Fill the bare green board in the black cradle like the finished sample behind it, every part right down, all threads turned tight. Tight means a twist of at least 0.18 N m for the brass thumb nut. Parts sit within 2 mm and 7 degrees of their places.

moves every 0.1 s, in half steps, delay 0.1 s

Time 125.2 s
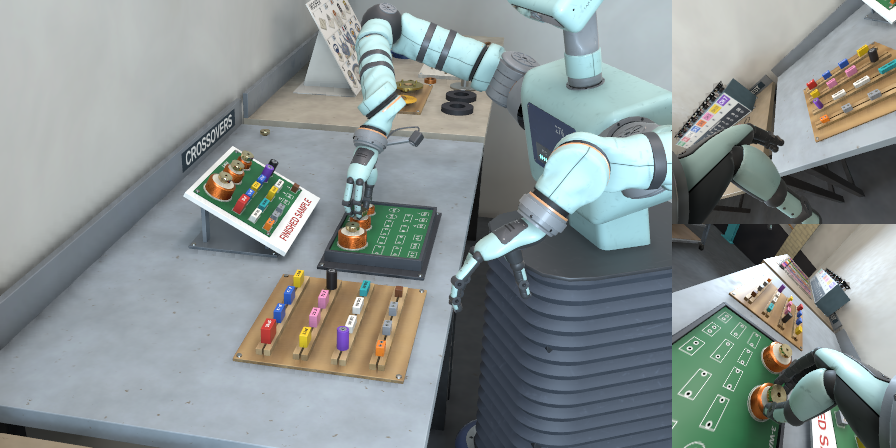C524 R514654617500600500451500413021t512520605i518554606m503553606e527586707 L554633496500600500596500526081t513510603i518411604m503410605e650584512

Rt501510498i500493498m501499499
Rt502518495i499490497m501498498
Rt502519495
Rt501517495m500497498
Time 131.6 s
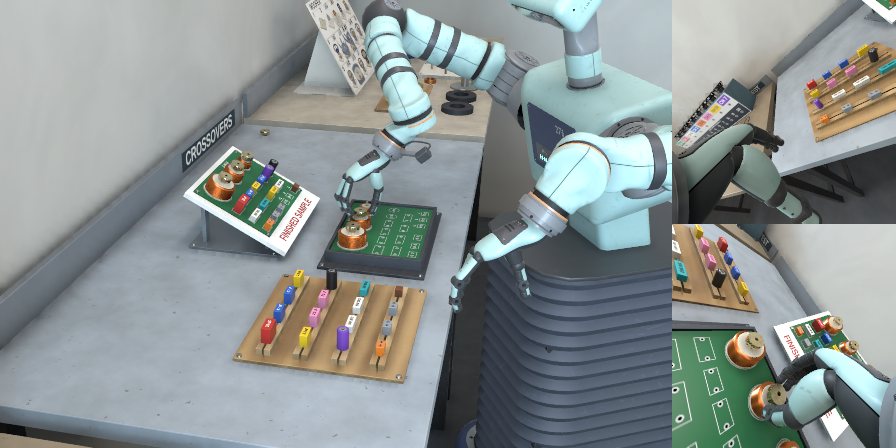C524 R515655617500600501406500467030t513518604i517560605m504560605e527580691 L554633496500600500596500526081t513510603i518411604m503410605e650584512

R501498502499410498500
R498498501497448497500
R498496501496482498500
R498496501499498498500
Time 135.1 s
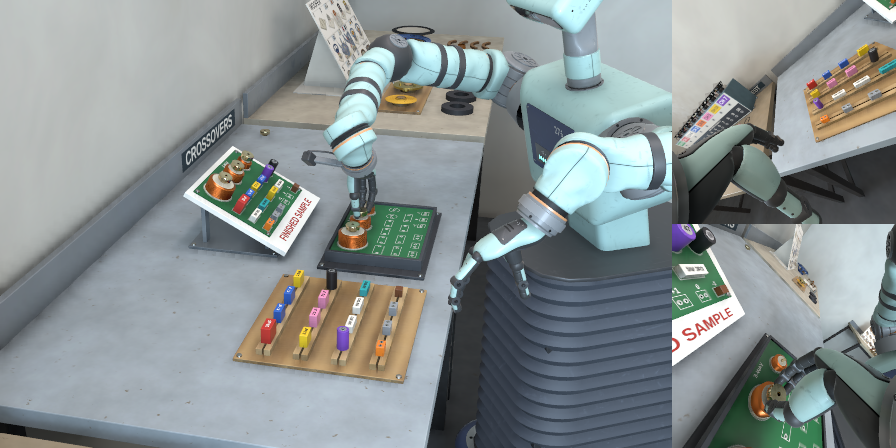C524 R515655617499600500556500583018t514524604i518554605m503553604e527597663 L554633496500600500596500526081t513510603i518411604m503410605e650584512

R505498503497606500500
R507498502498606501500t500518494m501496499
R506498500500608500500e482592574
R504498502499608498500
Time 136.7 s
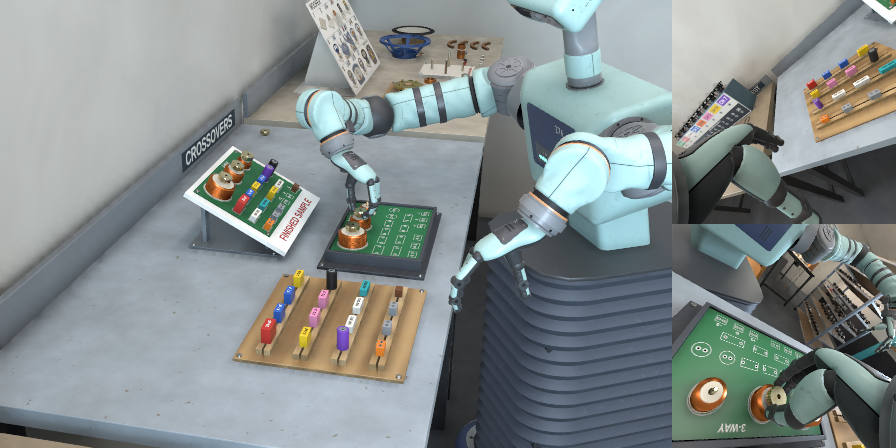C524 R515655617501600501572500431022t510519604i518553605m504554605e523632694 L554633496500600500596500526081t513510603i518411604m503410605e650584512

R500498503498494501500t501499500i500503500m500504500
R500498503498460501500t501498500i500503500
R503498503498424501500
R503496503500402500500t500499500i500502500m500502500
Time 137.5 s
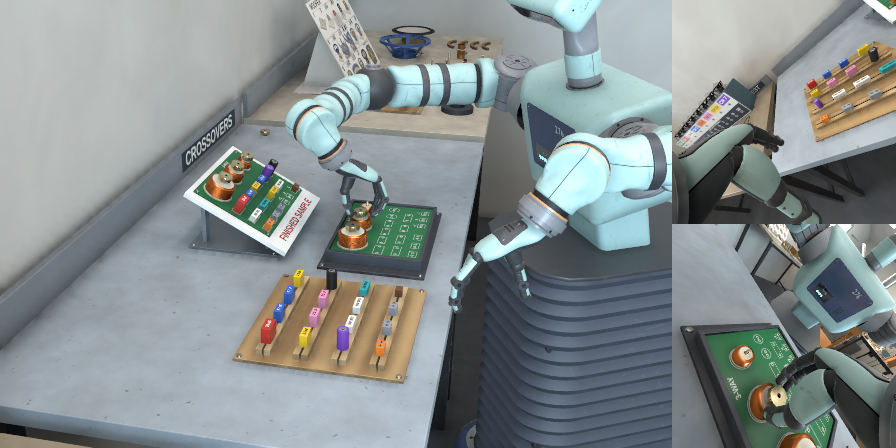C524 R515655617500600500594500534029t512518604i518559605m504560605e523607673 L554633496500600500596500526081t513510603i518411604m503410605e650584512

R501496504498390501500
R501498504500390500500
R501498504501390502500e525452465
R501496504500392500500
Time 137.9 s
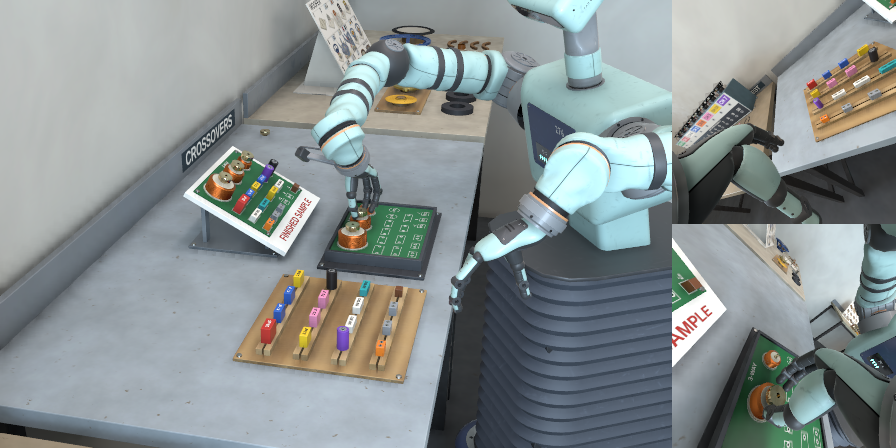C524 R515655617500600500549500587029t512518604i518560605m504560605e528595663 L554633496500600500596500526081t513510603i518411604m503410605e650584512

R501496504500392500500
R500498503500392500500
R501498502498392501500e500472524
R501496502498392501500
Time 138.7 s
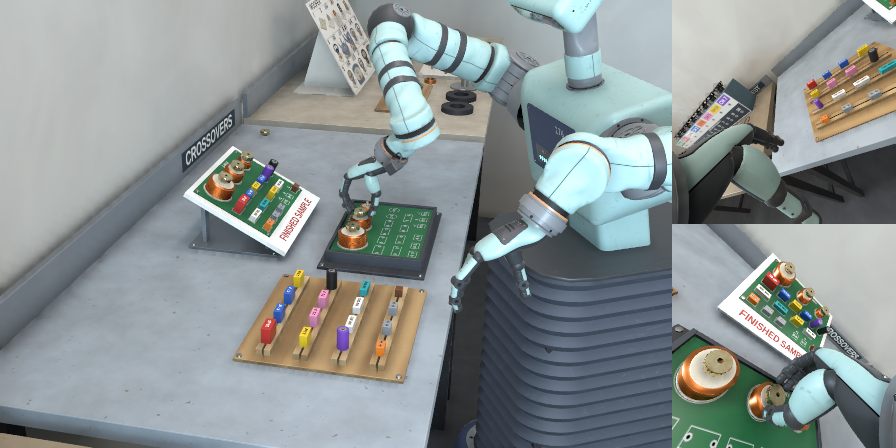C524 R514655617500600500405500531029t512518604i518560605m504560605e529580678 L554633496500600500597500526081t513510603i518411604m503410605e650584512

R501498502499392498500
R501498502499392498500
R501496502499394498500
R501498502499400498500
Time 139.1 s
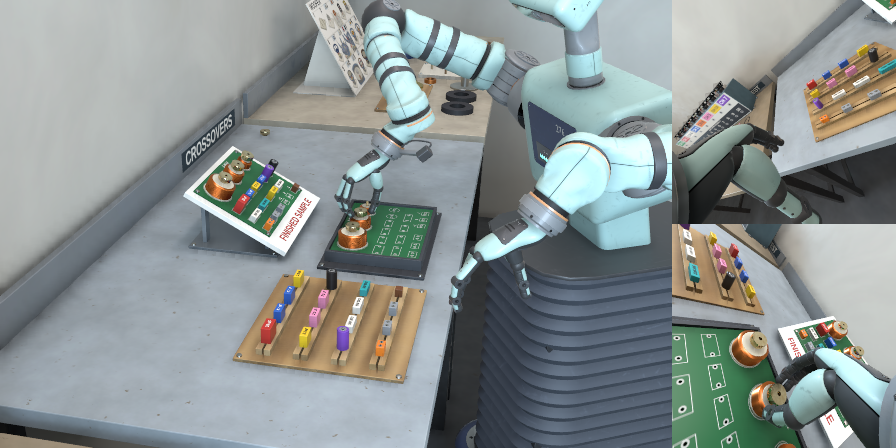C524 R515655617500600501408501460029t512518604i518560605m504560605e527581692 L554633496500600500596500526081t513510603i518411604m503410605e650584512

R500498503497412500500
R498496501497446500500
hold
hold
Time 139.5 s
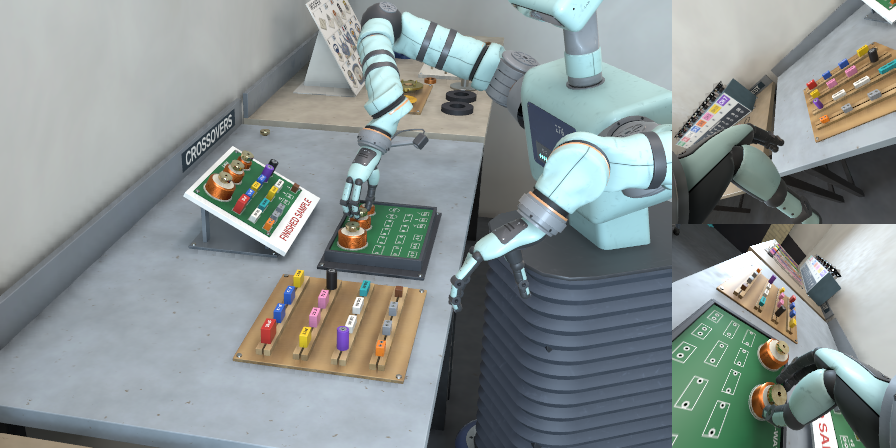C524 R515655617499600500441500419029t512518604i518560605m504560605e527585706 L554633496500600500596500526081t513510603i518411604m503410605e650584512

R500498503
hold
hold
R501498504
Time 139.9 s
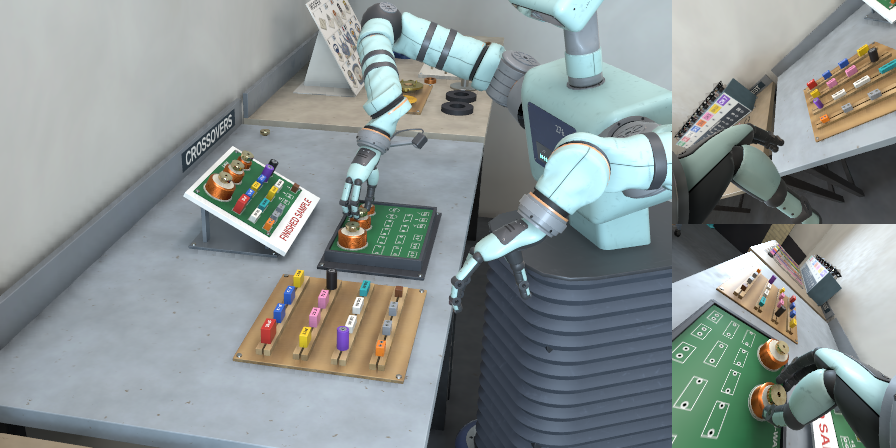C524 R515655617500600500441500419029t512518604i518560605m504560605e527585706 L554633496500600500596500526081t513510603i518411604m503410605e650584512

hold
hold
R501498502500502500500t500503500i500499500m500498500
R501498502500504500500t500505500i500496500m500496500
R503498503500504500500t500505500m500496500
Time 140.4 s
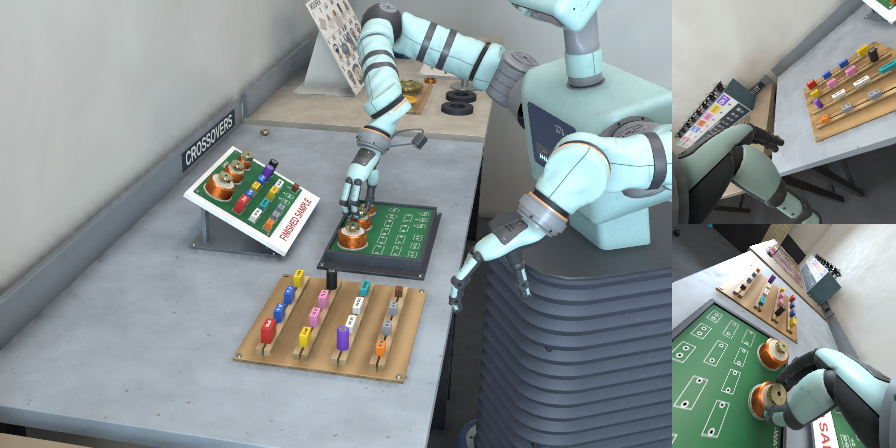C524 R515655617500600500440500420028t512519604i518560605m504560605e527585706 L554633496500600500596500526081t513510603i518411604m503410605e650584512

Rt500505500i500496500m500496500
Rt500505500i500496500m500496500
Rt500499500i500501500m500498500
Rt501506498i499497499
Rt501514496i499492498m500497499
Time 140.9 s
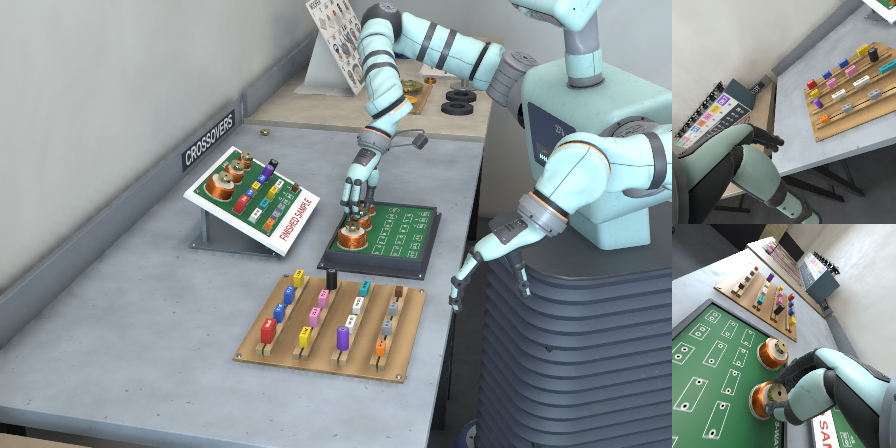C524 R515655617500600500439500421020t513523604i518556605m504555605e527585706 L554633496500600500596500526081t513510603i518411604m503410605e650584512

Rt502517495i499490497m500496498
R500496503500506500500t501513496i500492498
R500496503500534500500t501513496i500491498m500495498
R501498502500568500500
R501498502500590500500t501513496
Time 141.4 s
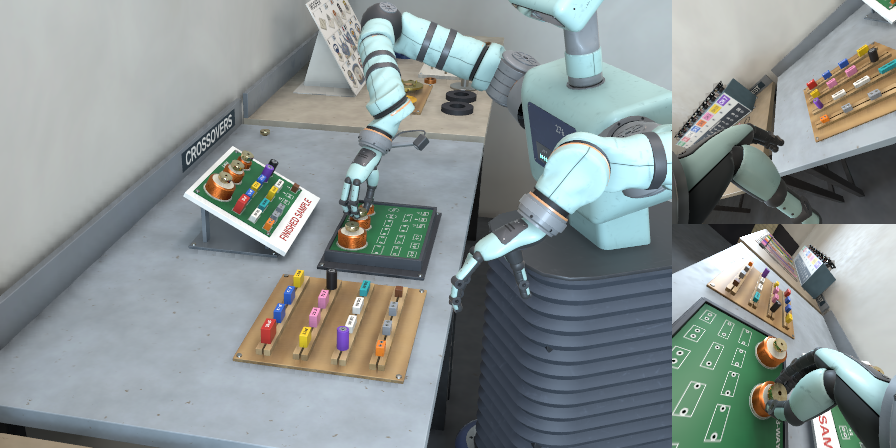C524 R515655617501600500425501433018t512525604i518556605m503555605e527584701 L554633496500600500596500526081t513510603i518411604m503410605e650584512

R501496502500602500500t502515495i499490497
R500496503501608502500t502517495i499489497m501495498
R501496504501608502500t502518494i499488496m501494498
R501496504501608502500
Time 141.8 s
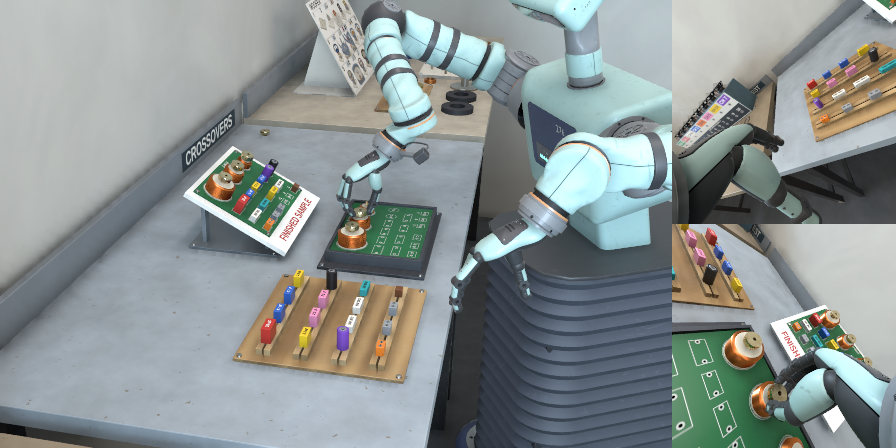C524 R514655617501600500400501504018t512524604i518555605m503554605e528580682 L554633496500600500596500526081t513510603i518411604m503410605e650584512

R501498504501608502500
R502496506501608502500m500495498
R502496506500606500500
R502498506500606500500e503534458
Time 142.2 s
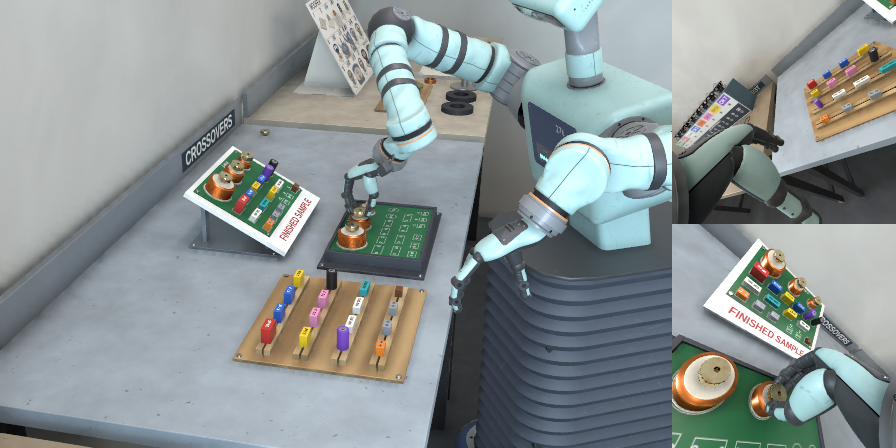C524 R514655617500600500428500569018t512524604i519555605m504554605e530582669 L554633496500600500596500526081t513510603i518411604m503410605e650584512

R504496507500608500500
R504496507500608500500
R505496506500606500500
R505498506500606500500
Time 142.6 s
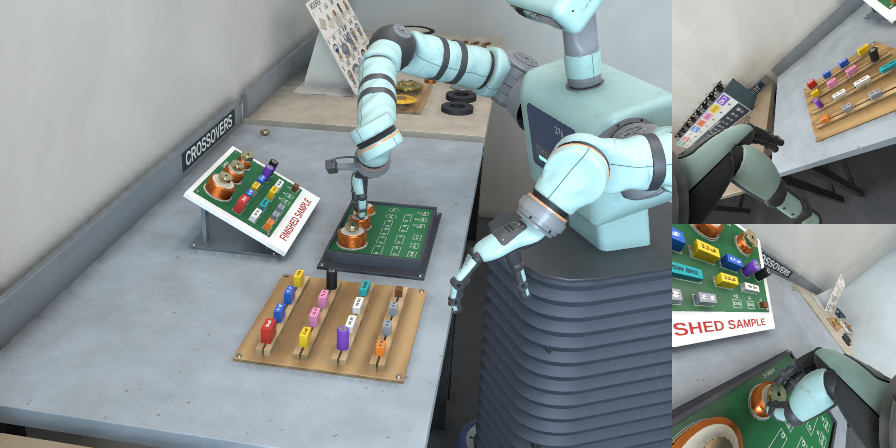C524 R514655617500600500502500600018t512524604i519554605m504553604e530589662 L554633496500600500596500526081t513510603i518411604m503410605e650584512

R505498506499606498500
R505496506499606498500e474564537
R505498506500608500500
R504498505500608500500
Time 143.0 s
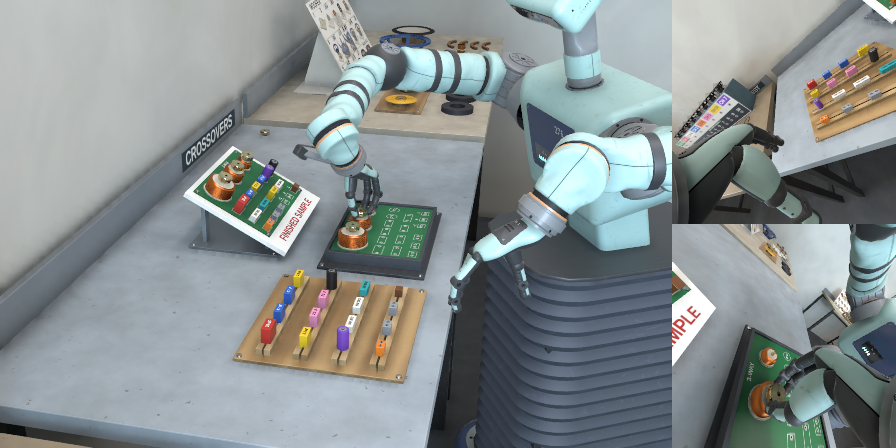C524 R515655617500600500574500568018t512523604i519554605m504553604e526599666 L554633496500600500597500526081t513510603i518411604m503410605e650584512

R504496505497608500500
R504498505497608500500
R505498503499606498500t504520494i498491497m500497499e498596574
R504496502498596501500
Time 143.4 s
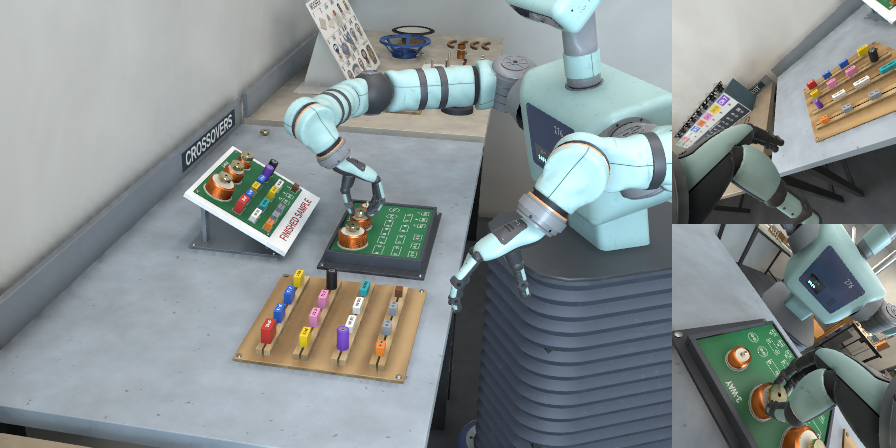C524 R515655617500600501600500492018t511523604i519553605m504553604e521617681 L554633496500600500596500526081t513510603i518411604m503410605e651584512

R503496503498582501500
R503496503497550500500
hold
hold
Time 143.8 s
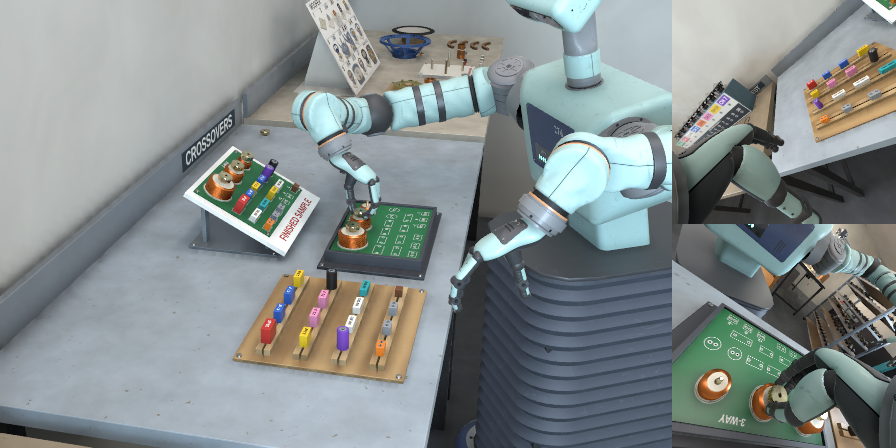C524 R515655617501600501579500438018t511523605i517553605m503553605e523631693 L554633496500600500596500526081t513510603i518411604m503410605e650584512

Rt505521493i500491497
R503496503497500503500t504516495i500493498m500497499
R503496503497504503500t501505499i500498500m500499500
R503496503498504501500t500499500i500501500m500501500
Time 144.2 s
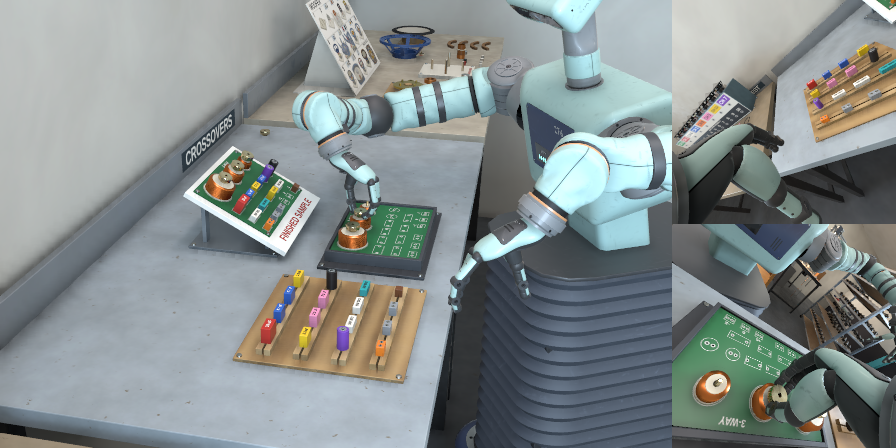C524 R515655617501600500578499437018t511523604i518554605m503553605e523631693 L554633496500600500596500526081t513510603i518411604m503410605e650584512

R503496503500502503500t500499500i499501500
Rt501499500i499502500m500502500
Rt501499500i500503500m500503500
R500498503498494501500t501497500i500504500m500504500
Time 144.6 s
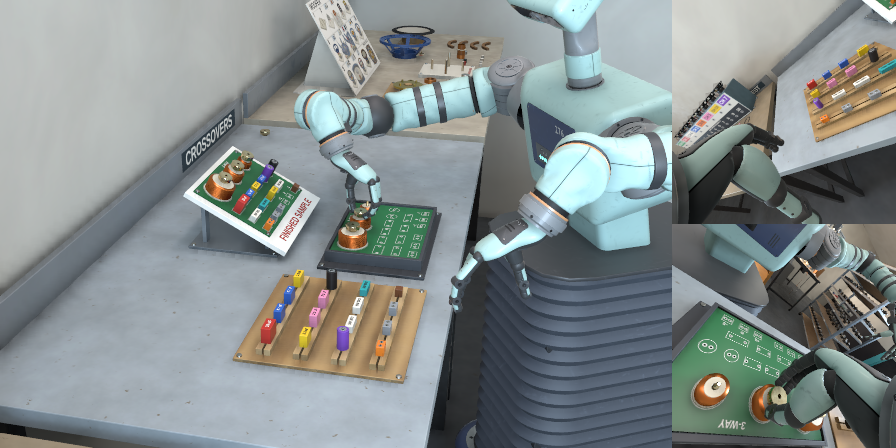C524 R515655617500600501577500436023t510520605i517555605m503555605e523632693 L554633496500600500596500526081t513510603i518411604m503410605e650584512

R500498503498460501500i500502500
R501498502500422500500i500501500
R501496502500402500500t501499500i500501500m500502500
R503496503498394501500
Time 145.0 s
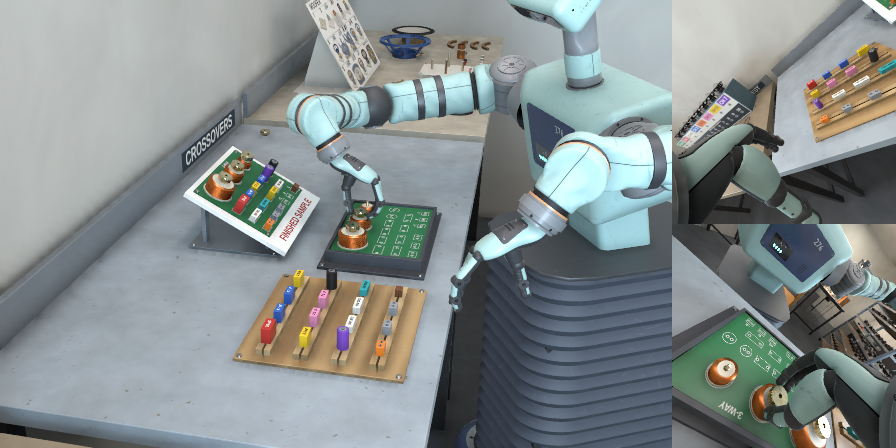C524 R515655617500600501598500480028t511518605i517558605m503559605e521620684 L554633496500600500596500526081t513510603i518411604m503410605e650584512

R503496503498392501500t501501500i501502501
R501494504498392501500t501501500
R501494504500392500500
R501496504500392500500
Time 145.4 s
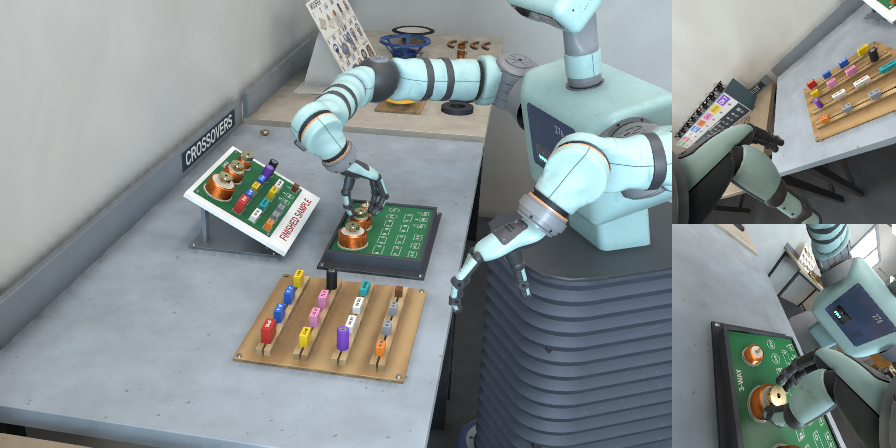C524 R515655618500600500587500549029t512518605i518560606m503560605e523606672 L554633496500600500596500526081t513510603i518411604m503410605e650584512

R500498503498390501500
R500498503498390501500e520458469
R500498503500390500500
R501498504500392500500
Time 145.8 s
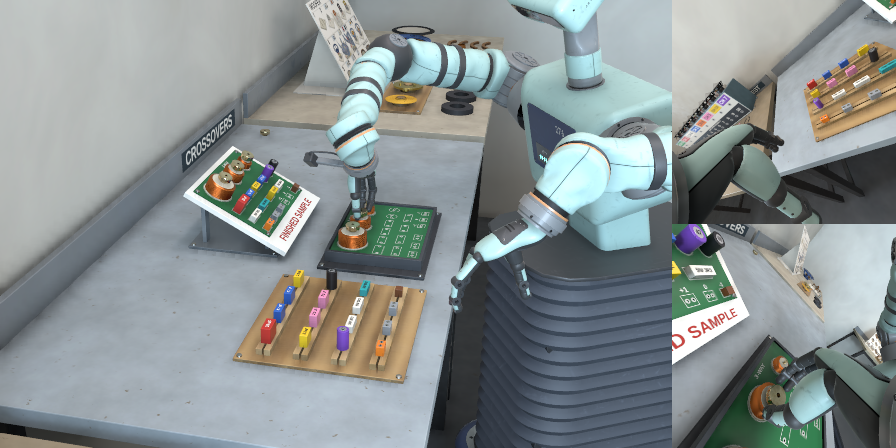C524 R514655618500600500522500597029t512518605i518560606m503560605e529592662 L554633496500600500596500526081t513510603i518411604m503410605e650584512

R503498503500392500500
R501496502500392500500
R501496502498392501500e494474542
R501496502498394501500
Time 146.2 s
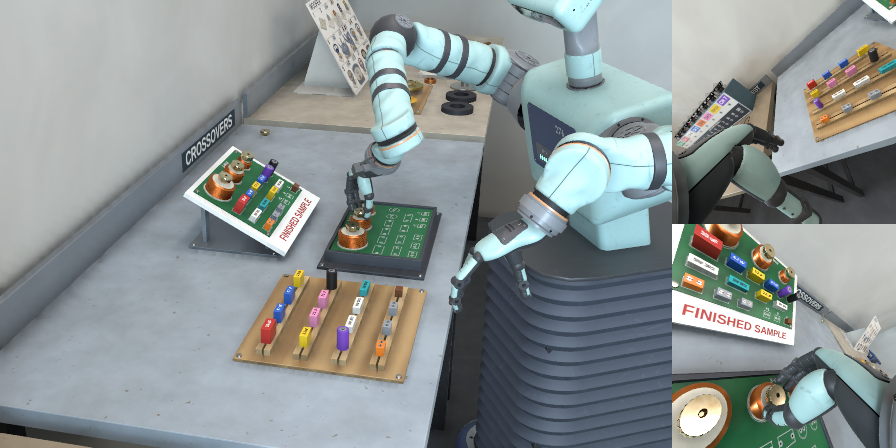C524 R514655618500600500443500582029t512518605i518560606m503560605e530584665 L554633496500600500596500526081t513510603i518411604m503410605e650584512

R501496502500394500500
R501498502500394500500e487494573
R501498502499394498500
R501498502499394498500
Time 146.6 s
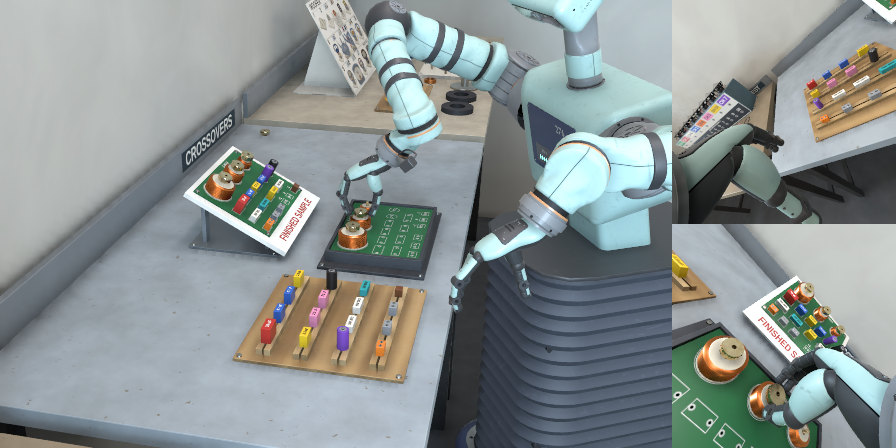C524 R514655617500600501400500504029t512518605i518560606m503560605e528580684 L554633496500600500596500526081t513510603i518411604m503410605e650584512

R501498502499394498500
R501498502499394498500
R500498503499398498500
R500496503499410498500
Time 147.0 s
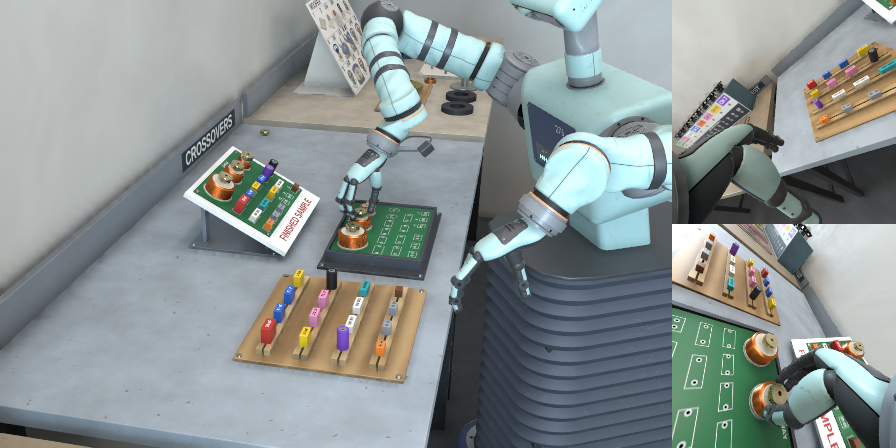C524 R515655617500600501428501430029t512518605i518560606m503560605e527584703 L554633496500600500596500526081t513510603i518411604m503410605e650584512

R498496501497446500500
hold
hold
hold
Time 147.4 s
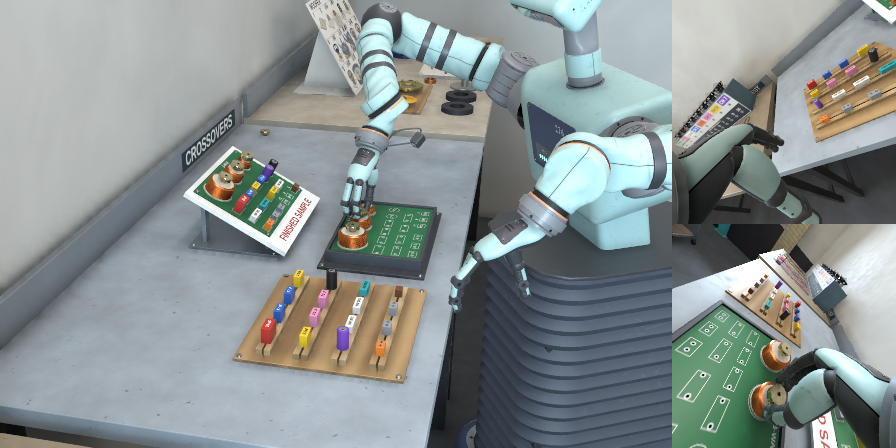C524 R515655617499600500447500415029t512518605i518560606m503560605e527585707 L554633496500600500596500526081t513510603i518411604m503410605e650584512

R500498503499504498500t500504500i500495500m500498501
R500498503499506498500t500506500i500493500m500496501
Ri500493500
Rt500501500i500492500m500494500
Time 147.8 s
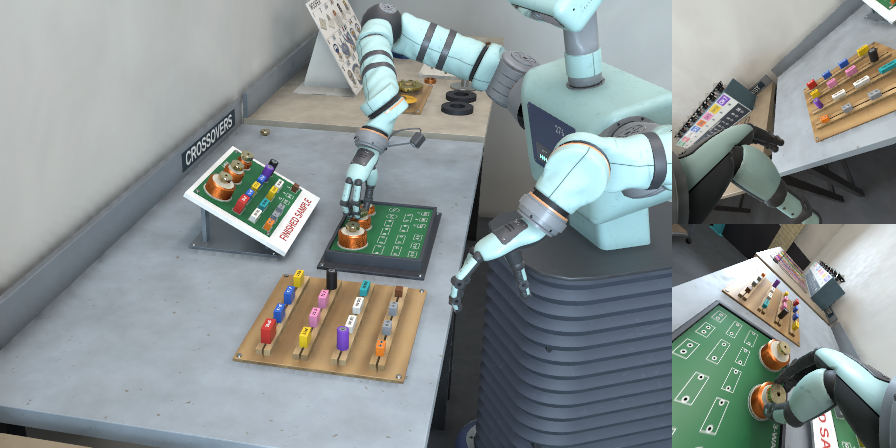C524 R514655617500600500445500417023t513521605i518556606m503558606e527586707 L554633496500600500596500526081t513510603i518411604m503410605e650584512

R500496500i500497499m500494499
Rm500494500
R501498502m500494500
Rt500504499i499496499m501500500
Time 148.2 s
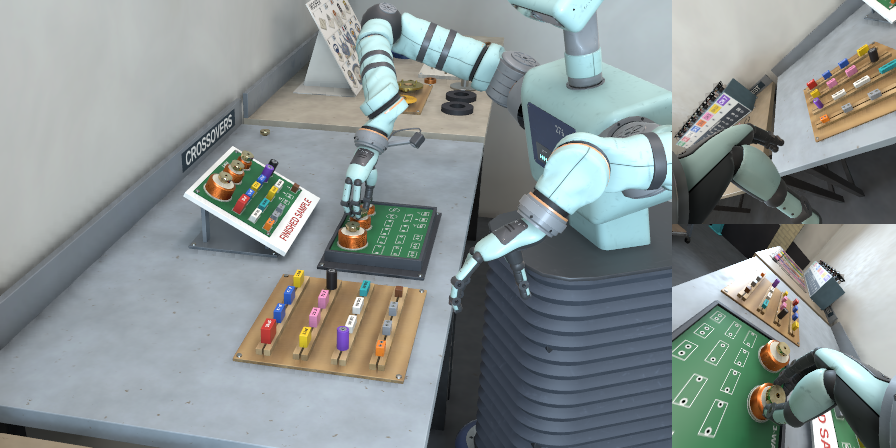C524 R514655617500600500445500417020t512520605i518554606m503551606e527586707 L554633496500600500596500526081t513510603i518411604m503410605e650584512

Rt501511497i499492498m501498498
R503498503500508500500t502518495i499487496m501496497
R503498503502546499500t502522493i499485495m500494497
R500498503500586500500
R500496503501604502500t502520494m500493497
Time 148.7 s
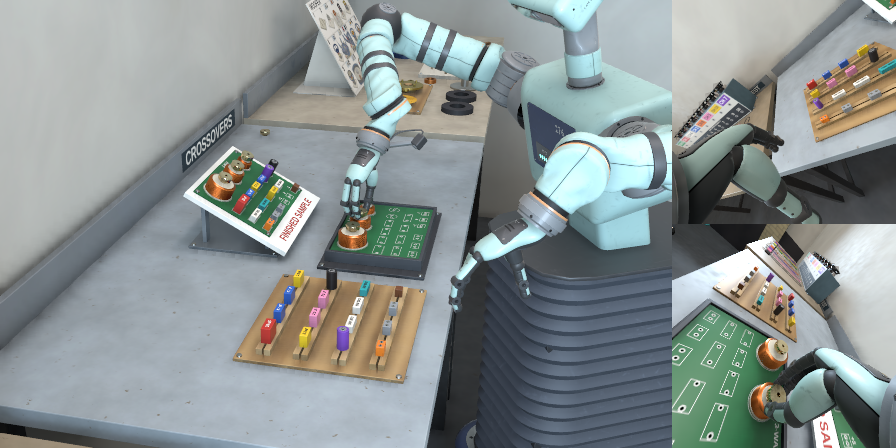C524 R514655617501600500433501426018t512522604i518553606m504552605e527585705 L554633496500600500596500526081t513510603i518411604m503410605e650584512

R500496503501608502500
R500498503501608502500
R501498504501608502500
R501496504501610502500
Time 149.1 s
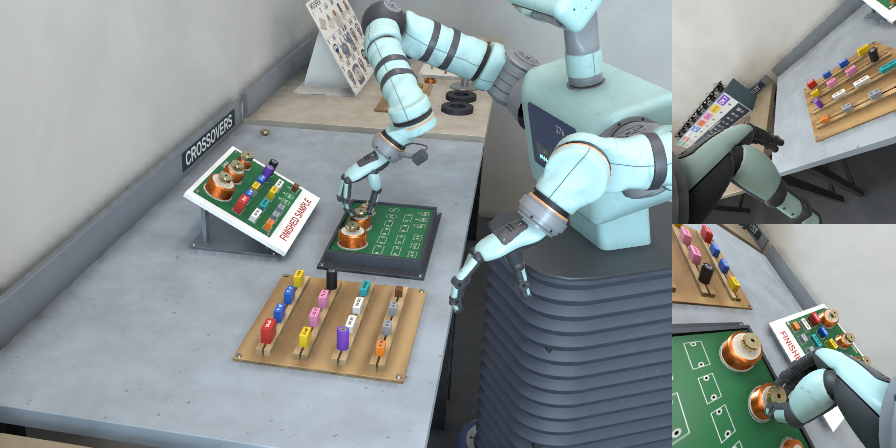C524 R514655617501600500400501496017t511522604i518552606m503551605e527581686 L554633496500600500596500526081t513510603i518411604m503410605e650584512

R503498503501608502500
R503498503500608500500
R503496503500608500500
R503498503500606500500e503536452
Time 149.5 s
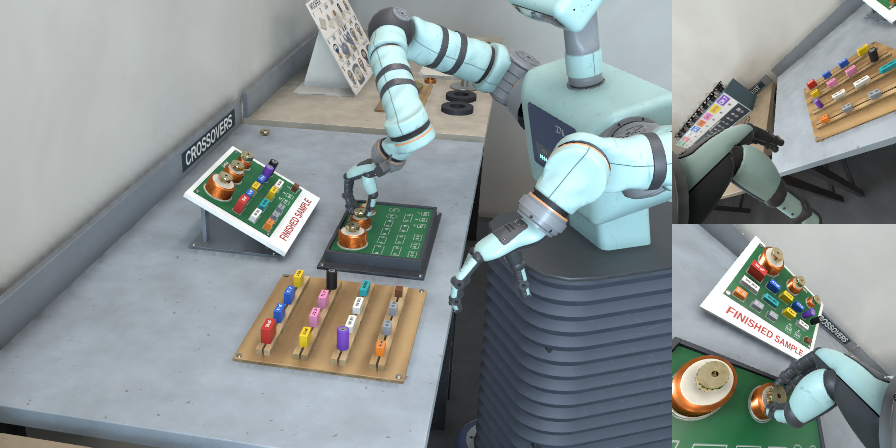C524 R514655617500600500430500571017t511522604i518552606m503551605e530582669 L554633496500600500596500526081t513510603i518411604m503410605e650584512

R504498502500604500500
R504498502500602500500t505520494
R504498502500600500500
R503498503500590500500
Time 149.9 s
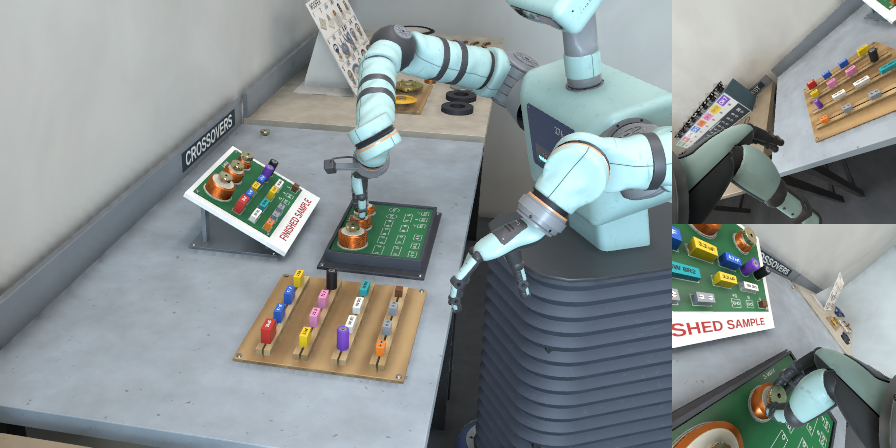C524 R514655617500600500503500600017t511522604i518552606m503552605e530589661 L554633496500600500597500526081t513510603i518411604m503410605e650584512

R501498502500580500500
R501498502500572500500t503517495i499488496m500495498e485544513
R503498503500564500500t503519494i499486495m500494497
R501498504498560501500t502520494i499485495
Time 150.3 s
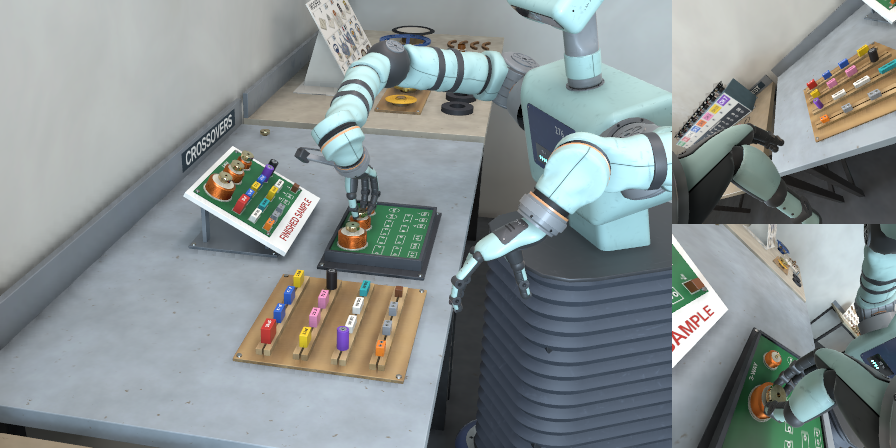C524 R515655617500600500566499575017t513522605i518553606m503551605e526599664 L554633496500600500596500526081t513510603i518411604m503410605e650584512

R501498502498558501500t502514496i500489496m501496498
R501498502500556500500t502515496i500488496
R501498504500550500500m501495498
R501498504500530500500t503517495i498487495m500494498
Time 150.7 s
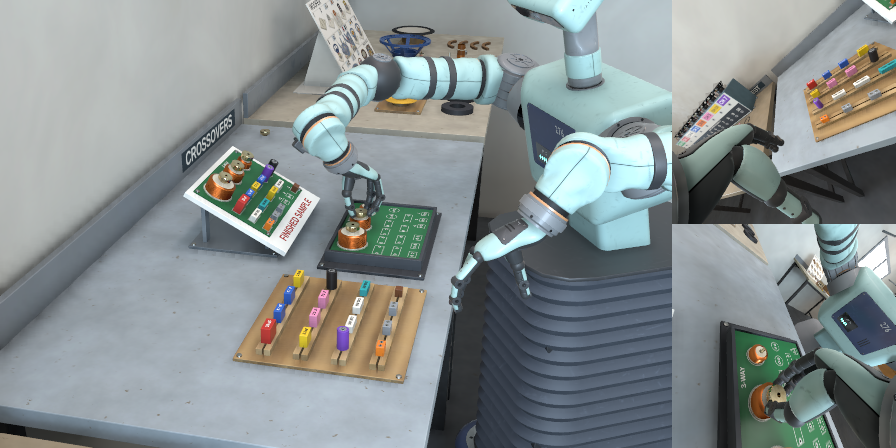C524 R515655617500600500592500540018t512522604i519552606m503552605e523607672 L554633496500600500596500526081t513510603i518411604m503410605e650584512

R501498502500510500500t504516496i498488496
Rt505517495
Rt504518495i499487496
Rt503514496i499489496m501495498
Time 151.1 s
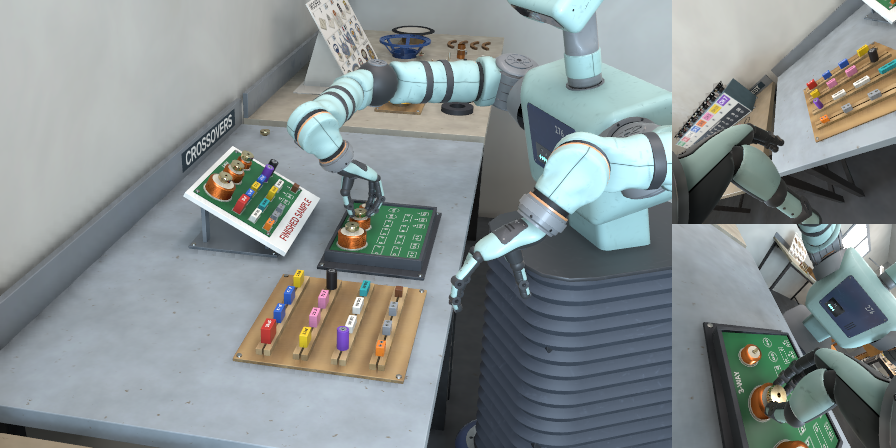C524 R515655617500600500595500532018t512522605i518553606m503552605e523608672 L554633496500600500596500526081t513510603i518411604m503410605e650584512

R503498503500504500500t501505499i499496499m500498499
R503498503498506501500t500499500i500501500m500501500
Rt500499500m500502500
Rt500498500i500502500m500502500
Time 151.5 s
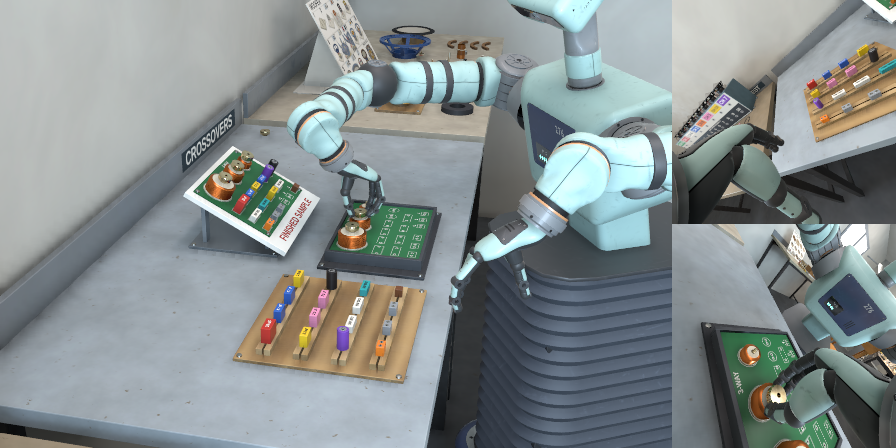C524 R515655617500600500595500530019t512521605i518553606m503552605e523608673 L554633496500600500596500526081t513510603i518411604m503410605e650584512

Rt500498500i500502500m500503500
R501496504500496500500t500495500i500507499m500506500
R501496504500468500500t501497500i499508499m500506500
R503498503500438500500t501499500i499505499
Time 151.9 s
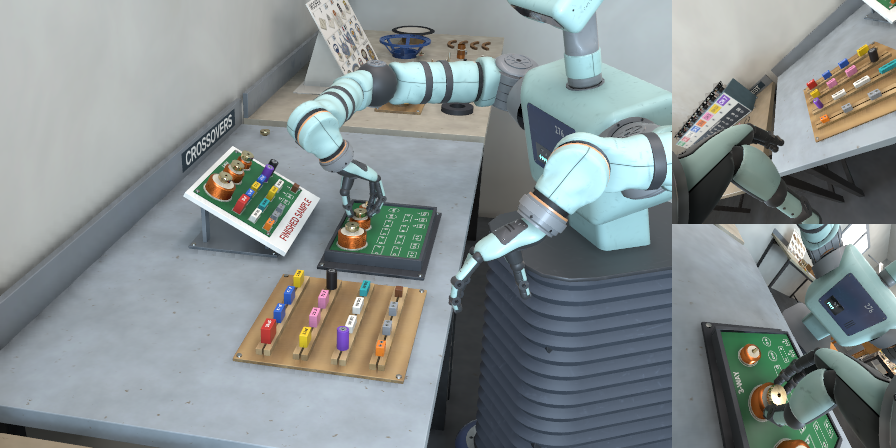C524 R514655617500600500594500534027t511518605i519558606m503557605e523606671 L554633496500600500596500526081t513510603i518411604m503410605e650584512

R504496502500414500500t501501500i499501500
R503496503500400500500
R501496504500394500500
R500496506500394500500t500501500m501500500
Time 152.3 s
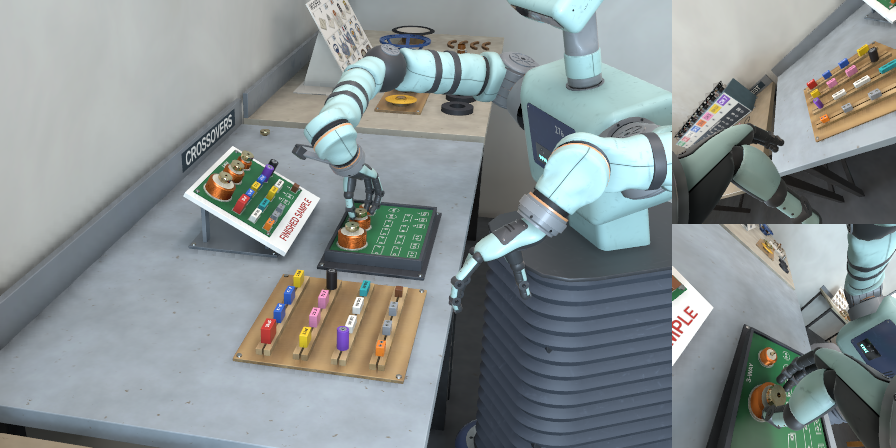C524 R515655617500600500561500579030t512518605i518561605m503560605e527597663 L554633496500600500596500526081t513510603i518411604m503410605e650584512

R501496504500406500500e512468495
R501498502500424500500
R501498502498456501500
R501496502500486500500
